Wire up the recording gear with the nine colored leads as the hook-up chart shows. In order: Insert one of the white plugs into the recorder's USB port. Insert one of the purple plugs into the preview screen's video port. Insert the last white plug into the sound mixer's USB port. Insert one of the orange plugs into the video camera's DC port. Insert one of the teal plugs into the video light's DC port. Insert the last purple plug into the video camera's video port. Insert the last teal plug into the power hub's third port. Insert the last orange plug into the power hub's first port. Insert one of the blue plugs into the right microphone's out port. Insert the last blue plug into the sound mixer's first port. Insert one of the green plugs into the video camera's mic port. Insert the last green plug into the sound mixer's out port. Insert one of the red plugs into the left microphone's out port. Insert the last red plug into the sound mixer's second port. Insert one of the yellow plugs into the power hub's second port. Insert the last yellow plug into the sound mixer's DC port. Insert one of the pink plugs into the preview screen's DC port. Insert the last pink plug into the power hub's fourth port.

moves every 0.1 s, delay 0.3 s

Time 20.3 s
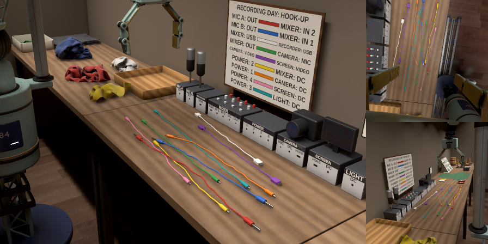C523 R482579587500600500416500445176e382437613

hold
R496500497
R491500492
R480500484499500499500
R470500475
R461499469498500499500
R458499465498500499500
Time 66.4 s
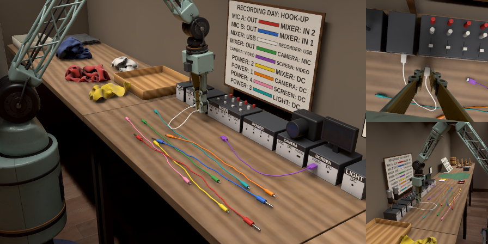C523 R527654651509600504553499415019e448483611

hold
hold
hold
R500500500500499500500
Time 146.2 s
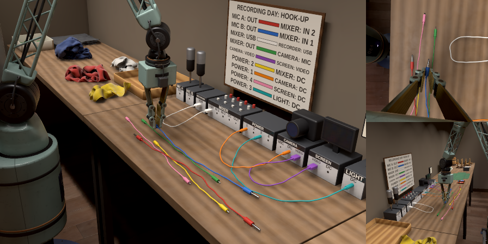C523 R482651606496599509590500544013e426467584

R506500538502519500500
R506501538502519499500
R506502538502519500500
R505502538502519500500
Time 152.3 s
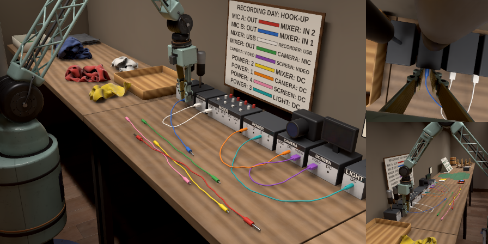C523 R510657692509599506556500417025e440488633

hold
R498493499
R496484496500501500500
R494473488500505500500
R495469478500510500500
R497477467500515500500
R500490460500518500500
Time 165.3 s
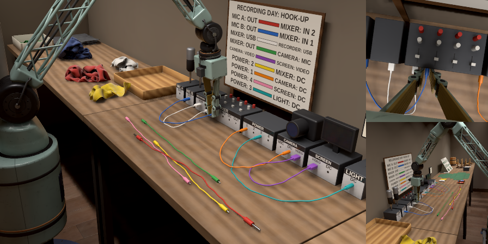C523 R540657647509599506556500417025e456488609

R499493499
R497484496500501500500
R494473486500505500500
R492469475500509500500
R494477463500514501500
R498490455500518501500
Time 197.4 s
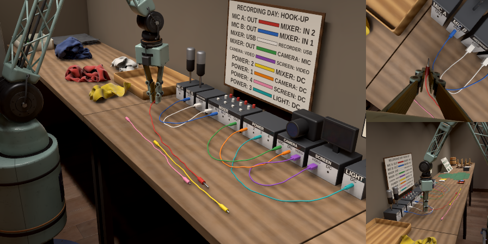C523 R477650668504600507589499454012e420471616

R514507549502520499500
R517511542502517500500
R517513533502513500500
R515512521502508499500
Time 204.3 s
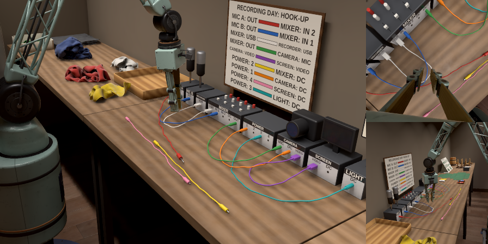C523 R501646633510599499464502407026e427470602

R504501447498519500500
R504502448497519500500
R505502448497519500500
R505502448497519500500
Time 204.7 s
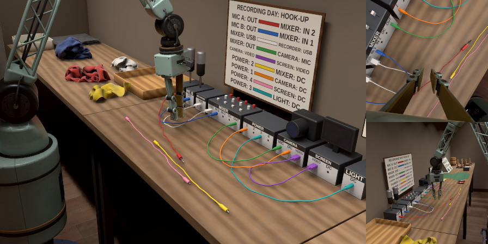C523 R502647611509600496440502420026e428469592

R504501447498520500500
R504502448498519500500
R504502450498518500500
R504502457497515500500
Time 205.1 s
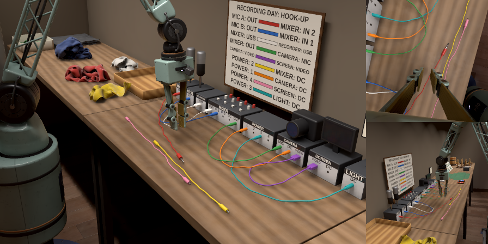C523 R504647590507600493421501439026e429468583

R503501465497512500500
R502501476497508500500
R502501485498505500500
R501500493498502500500
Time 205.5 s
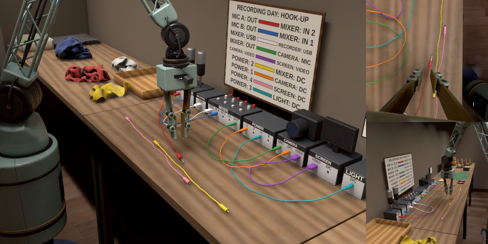C523 R505648571505600492409501459026e431469574

hold
hold
hold
R500506501
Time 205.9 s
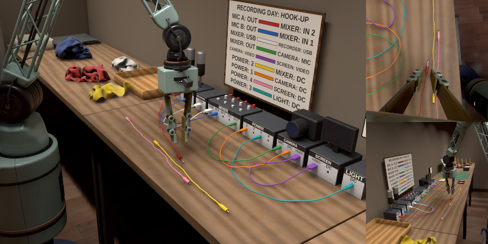C523 R506648565504600491406500465026e432469571

R500513501
R499522501
R498526502
R499527502500501500500
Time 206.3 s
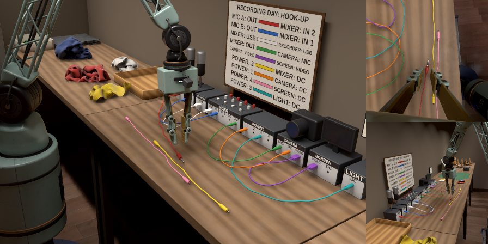C523 R506649566504599490406500465026e433469572

R499523501
R500516500
R500510500
hold
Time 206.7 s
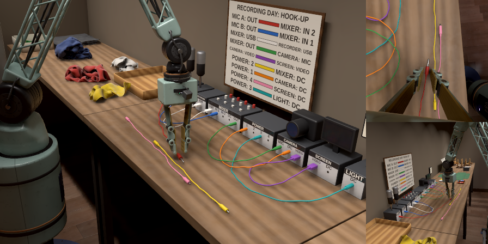C523 R505660566503599490406500466026e442473573

hold
hold
hold
R500501500500500500484
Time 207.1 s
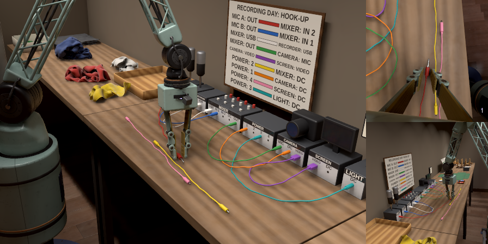C523 R505664566504599490406500466026e446476573

hold
R500501500
hold
hold
hold
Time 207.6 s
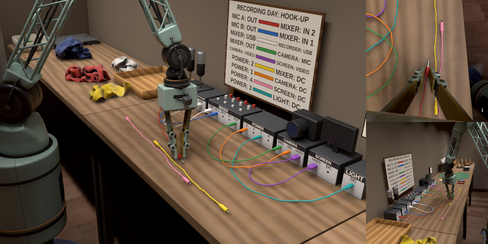C523 R506664566504599490406500466014e446476573

hold
R500492500500497500490
R500484500500494500500
R500476502500489500500
R502474505500485500500
R505476512500482500500
R508482519500481500500
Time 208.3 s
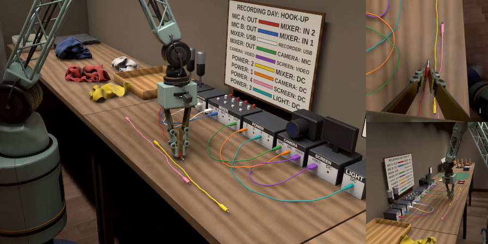C523 R505661566504599490407500462013e443474573

R510489525500481501500
R511493528500481501500
R511497528501481500500
R511499528501481500500
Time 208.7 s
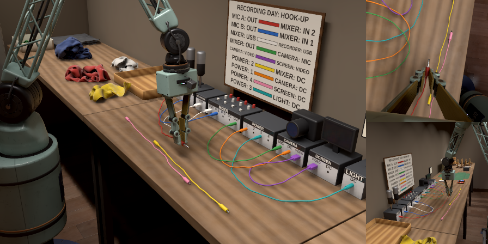C523 R507651571507599491419500441013e434470574

R511500528502480500500
R511501528501480500500
R511501528501481499500
R511501528502481499500
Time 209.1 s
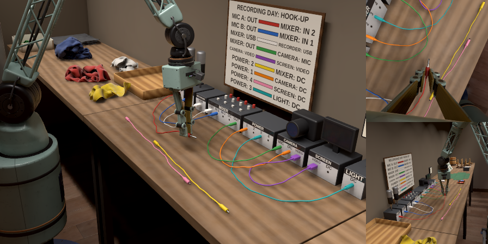C523 R512649582508599492439499421013e435471579

R511501528502481499500
R512502528502481500500
R511502528501481500500
R511501528501481500500
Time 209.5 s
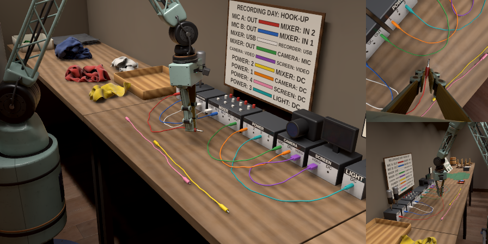C523 R516649594510599495463499407013e437472584

R511500528501481499500
R511502528501481500500
R512503527501481500500
R512503527502481500500
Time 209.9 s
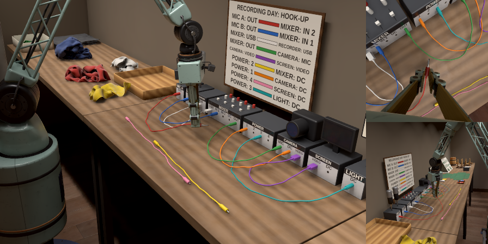C523 R521650605510599498490499400013e440474589

R513503527502481499500
R513504527501481499500
R514505526501481499500
R514506524501482500500
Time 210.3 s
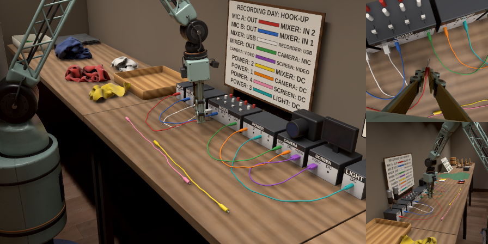C523 R526651617510599501518499402013e444477594

R515508520501484500500
R515509517501487500500
R513508512501491499500
R510507508
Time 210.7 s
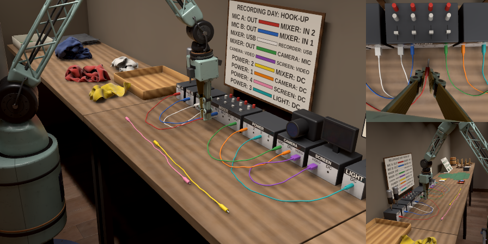C523 R532653628509599504544499410013e449481599

R505504504501499499500
R503501502
hold
hold
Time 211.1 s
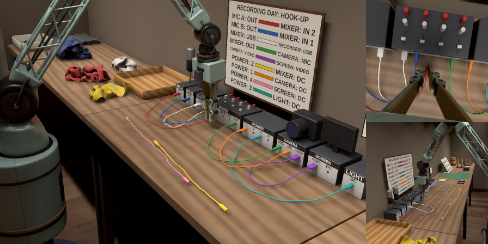C523 R537656633508600505556500417013e455485602

hold
R500500501
R502500502
R504501503
R505501503
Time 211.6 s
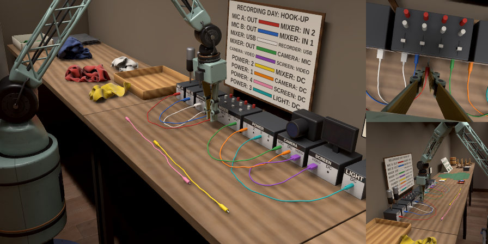C523 R538656634509599506556500417013e455485602

R505500503
R504499503
R504500503
R504500503
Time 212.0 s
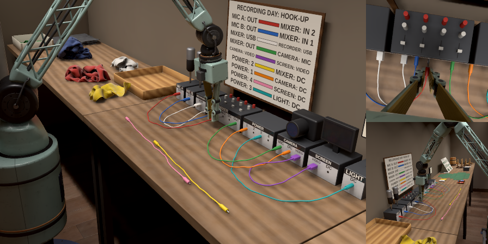C523 R539657635509599506556500417013e456486602

R505500503
R505500503
R505500503
R506500504
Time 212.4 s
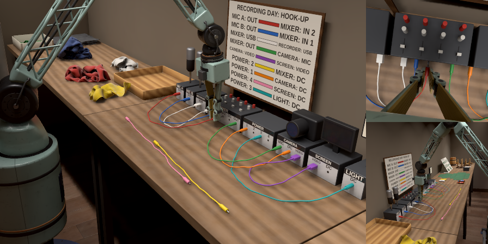C523 R541657636509599506556500417013e457487603

R506500504
R506500503
R506500504501500499500
R507500505
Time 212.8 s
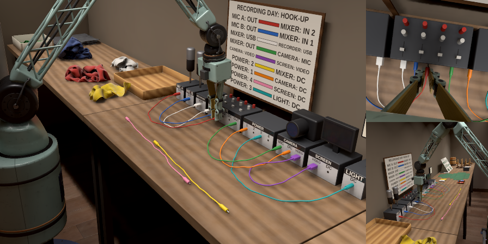C523 R543657637508599505556500417013e458488604

R509500505
R510500506501500498500
R508500505
R508500505502500497500
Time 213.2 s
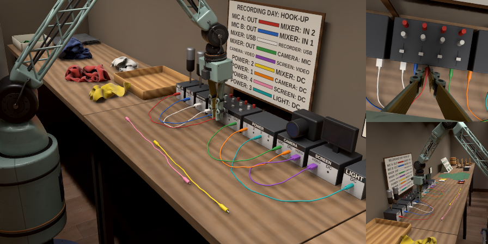C523 R544656638508600506556500417013e459489604

R508500505
hold
hold
R503500501501500498500
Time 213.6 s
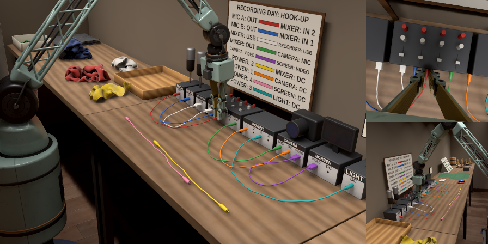C523 R546657639509599506556500417013e460489605

R500500499500500499500
R499500499
R499500499
hold
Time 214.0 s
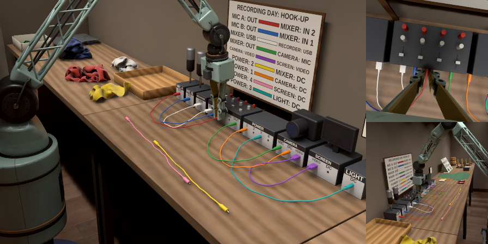C523 R546657639509599506556500417013e460489605

hold
R499500499500500501513
R500500500
hold
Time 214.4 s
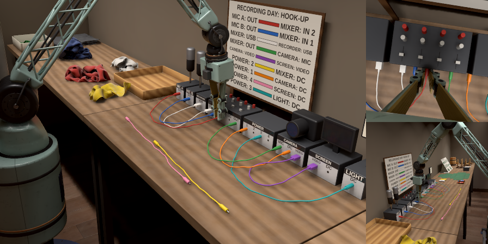C523 R546657639509599506556500417013e460489604

R500500500
hold
hold
hold
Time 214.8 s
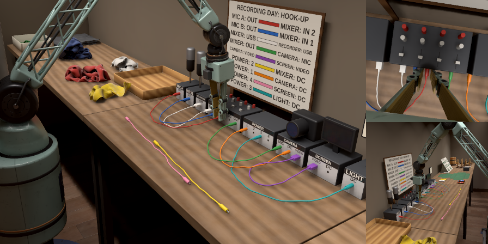C523 R546657639508599507556501417026e460489604

hold
R498493499
R496485496500501500500
R494473487500504499500
R493470477500507500500
R494476463500511500500
R497490453499514501500
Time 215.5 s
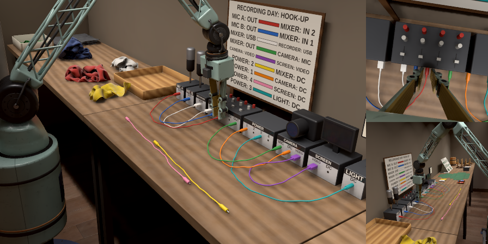C523 R545654638509599506555500417026e458488603

R498500446499516501500
R499501445499517501500
R499501445499517500500
R500502446499517500500
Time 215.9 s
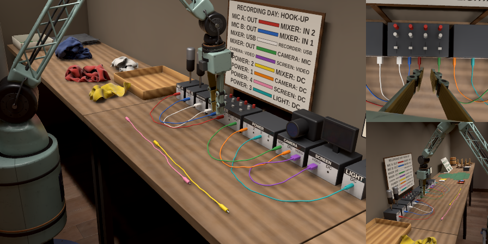C523 R542645624510599505543500410026e451481595

R499502446499517501500
R500502446498517501500
R500502446498517500500
R499502446498517500500
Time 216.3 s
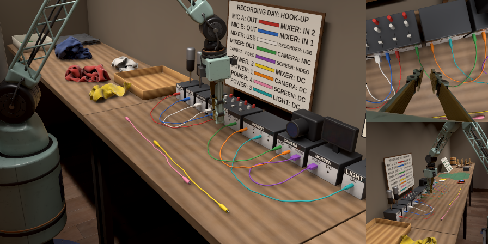C523 R542645602511599504520501402026e450479584

R499502445498517500500
R500502446498517500500
R499501446498517500500
R499501446498517501500
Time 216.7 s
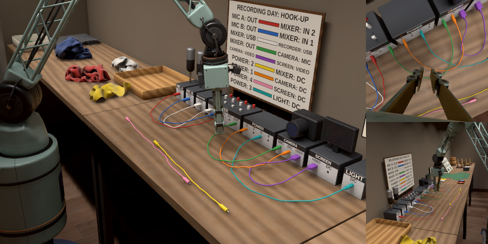C523 R541646579511599501496502400026e449478574

R500502445498517501500
R500502445498517500500
R499502446498517500500
R499501446498517500500
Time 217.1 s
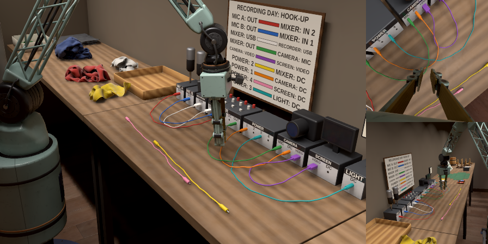C523 R541646557510599499472502404026e450478564

R500502445498517500500
R500502445498517500500
R500502445498517500500
R500502446498517501500
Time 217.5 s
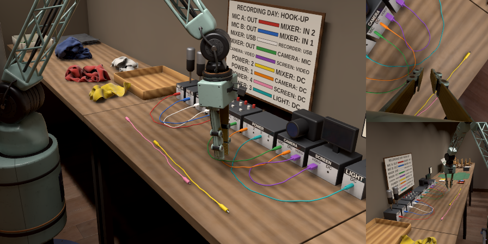C523 R540647535509599497450502414026e450479553

R500501446498517500500
R499502449497516500500
R499502456497513500500
R500502465498510500500
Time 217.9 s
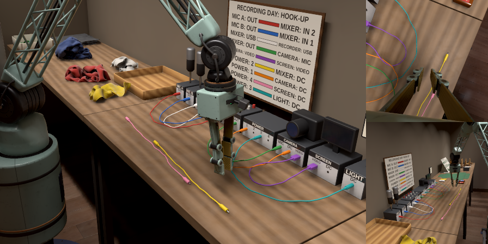C523 R540647512508600495430502428026e452482543

R501501475498507500500
R500501485
R500501494498501500500
R500500498
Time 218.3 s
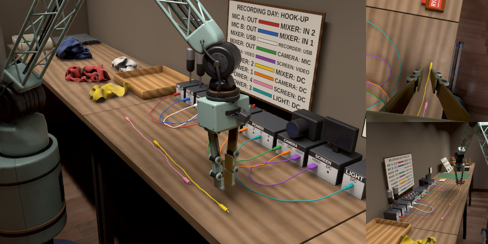C523 R540648494506600493418501443026e453485534

R501500500
hold
R500501500
R499506501500501500500
